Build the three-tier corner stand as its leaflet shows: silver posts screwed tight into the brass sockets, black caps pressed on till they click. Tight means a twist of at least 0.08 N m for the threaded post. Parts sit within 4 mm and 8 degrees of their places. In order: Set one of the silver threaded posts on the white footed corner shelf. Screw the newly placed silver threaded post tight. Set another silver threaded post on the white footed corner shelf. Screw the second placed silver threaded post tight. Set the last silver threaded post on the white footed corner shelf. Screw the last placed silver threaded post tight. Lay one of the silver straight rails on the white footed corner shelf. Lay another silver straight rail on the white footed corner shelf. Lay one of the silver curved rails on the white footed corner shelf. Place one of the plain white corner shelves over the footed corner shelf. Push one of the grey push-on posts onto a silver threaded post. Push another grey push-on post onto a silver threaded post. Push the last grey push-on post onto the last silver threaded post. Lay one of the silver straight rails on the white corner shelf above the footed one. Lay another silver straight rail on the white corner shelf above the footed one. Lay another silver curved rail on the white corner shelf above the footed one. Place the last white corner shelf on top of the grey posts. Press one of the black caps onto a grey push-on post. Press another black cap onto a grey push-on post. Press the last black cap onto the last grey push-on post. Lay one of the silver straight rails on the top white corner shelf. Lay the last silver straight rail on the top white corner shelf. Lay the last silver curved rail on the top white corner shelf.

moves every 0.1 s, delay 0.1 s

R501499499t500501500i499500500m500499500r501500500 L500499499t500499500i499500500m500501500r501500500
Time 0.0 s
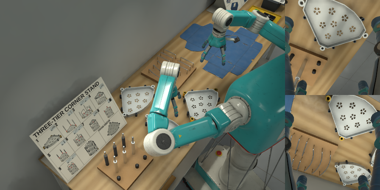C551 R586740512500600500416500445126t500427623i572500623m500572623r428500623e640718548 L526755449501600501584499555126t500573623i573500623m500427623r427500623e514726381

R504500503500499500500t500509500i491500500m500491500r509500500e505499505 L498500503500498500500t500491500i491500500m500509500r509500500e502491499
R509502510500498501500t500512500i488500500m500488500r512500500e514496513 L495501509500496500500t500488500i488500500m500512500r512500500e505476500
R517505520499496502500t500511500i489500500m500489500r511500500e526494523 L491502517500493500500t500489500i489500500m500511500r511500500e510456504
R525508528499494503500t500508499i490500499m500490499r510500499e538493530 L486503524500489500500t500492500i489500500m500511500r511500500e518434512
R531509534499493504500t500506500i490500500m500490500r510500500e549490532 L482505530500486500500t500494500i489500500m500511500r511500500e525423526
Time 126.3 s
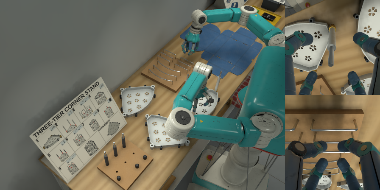C551 R566786568481595475518478404025t500481623i519500623m500519623r481500623e646743596 L562768463500600500478500402086t500551624i549500624m500451624r451500624e533718396

L479472485499460500500t500513499e506480477
L476489482499453500500e505489474
L473499482500450500500m500498500e505495474
L473502482500450500500t500501500e505497475
L474504482499450500500t500499500e505497477
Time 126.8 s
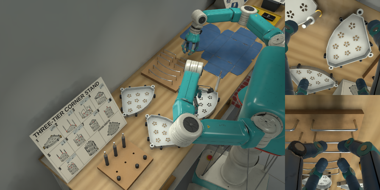C551 R566786568481595475518478404025t500481623i519500623m500519623r481500623e647743596 L551758455500600500549500413121t500567623i567500623m500433623r434500623e536709384

L474504482499450500500t500499500
L474503482500450501500
L474503481500450501500
L474504481500450500500
L474504482500450500500e506498485
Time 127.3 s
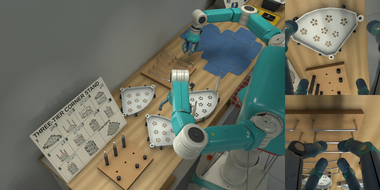C551 R566786568481595475518478404025t500481623i519500623m500519623r481500623e647743596 L535761444500600500600500498120t500566623i567500623m500433623r434500623e539708372

L474504482499450500500
L474503482499450501500
L474503481500450501500
L474503481500450501500
L474504481500450500500e503499494
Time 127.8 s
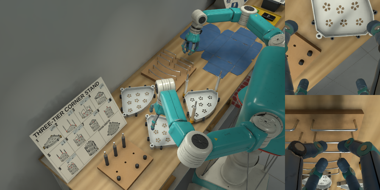C551 R566786568481595475518478404025t500481623i519500623m500519623r481500623e647743596 L520764434500600500559500581120t500566623i567500623m500433623r434500623e542709365

L475504483500451500500
L476502484500454501500
L479503484499459501500
L484501488499468501500
L490500493500479500500
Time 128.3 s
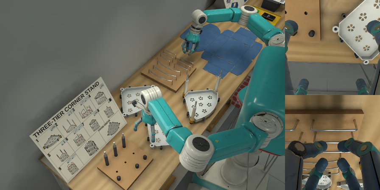C551 R566786568481595475518478404025t500481623i519500623m500519623r481500623e647743596 L507766425500600500478500598120t500566623i567500623m500433623r434500623e543709362

L496500496500490500500
hold
hold
L501498500
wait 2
L501498501
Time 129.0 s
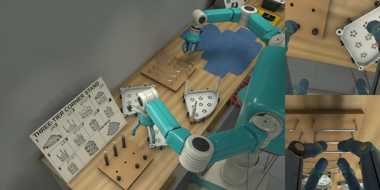C551 R566786568481595475518478404025t500481623i519500623m500519623r481500623e647743596 L505766424500600500465500594120t500566623i567500623m500433623r434500623e543710362

hold
hold
hold
R501506499
R501514497
R501522497
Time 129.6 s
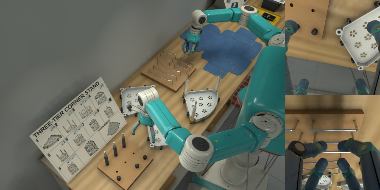C551 R566787568481595475518478404025t500481623i519500623m500519623r481500623e647744596 L505766424500600500465500594120t500566623i567500623m500433623r434500623e543710362

R500526498
R501524499
R501517499
R501508499
R501502499
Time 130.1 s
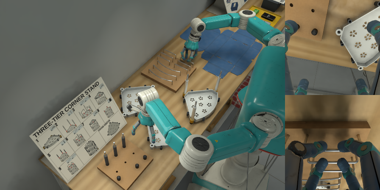C551 R566800567482595475517478404025t500481623i519500623m500519623r481500623e647750595 L505766424500600500465500594120t500566623i567500623m500433623r434500623e543710362

hold
hold
Rt500504500i496500500m500496500r504500500
Rt500505500i495500500m500495500r505500500
Rt500505500
Rt500505500i495500500m500495500r505500500
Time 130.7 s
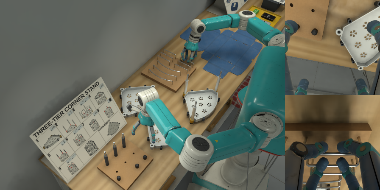C551 R566801567481595475518478404020t500483623i517500623m500517623r483500623e647750595 L505766424500600500465500594120t500566623i567500623m500433623r434500623e543710362

Rt500505500i495500500m500495500r505500500
Rt500505500i495500500m500495500r505500500
Rt500505500i495500500m500495500r505500500
Rt500501500i494500500
Rt500505497i492500496m500492496r508500496
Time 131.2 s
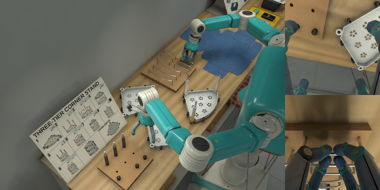C551 R566801567481595475517478404008t500490624i511500624m500511624r489500624e647750595 L505766424500600500465500594120t500566623i567500623m500433623r434500623e543710362

Rt500516489i478500484m500477484r523500484
Rt500524482i468500471m500466471r534500471
Rt500522483i469500472m500469472r531500472 L501499500
Ri469500471m500469471r531500471
Rt500522482i468500470m500468470r532500470
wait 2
R500493500
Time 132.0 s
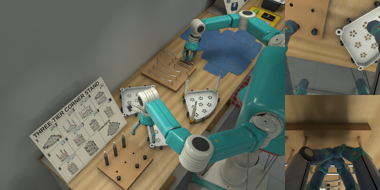C551 R566800567481595475518478404000t500494621i507500622m500507621r493500622e647750595 L505766424500600500465500594120t500566623i567500623m500433623r434500623e543710362

R500487500
R500483500
R501480499501500499500
R500473496503501498500e494483501
R499465490504503497500
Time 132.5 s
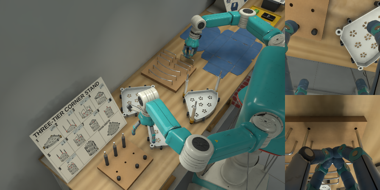C551 R566793567483595476517479404000t500494621i507500622m500507622r493500622e646747596 L505766424500600500465500594120t500566623i567500623m500433623r434500623e543710362

R498459478503506495500
R496457465503510494500
R494462455503513494500
R494467449502514495500
R494469447502514495500
